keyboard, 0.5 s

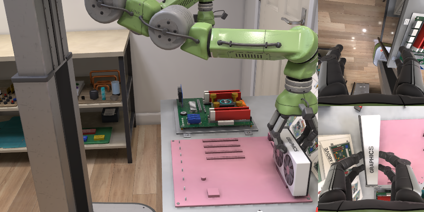R 313 487 826, 0 100 0, -100 0 0, 29, tips 18 -22 146, 18 23 146, -18 23 146, -18 -22 146. L 174 420 1533, 0 100 0, 6 0 -100, 126, tips 18 74 147, 18 -74 147, -18 -74 147, -18 74 147. Base. Camera 588, -2 41 91, 100 4 0

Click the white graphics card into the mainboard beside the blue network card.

R> a23 r39 w34 x15
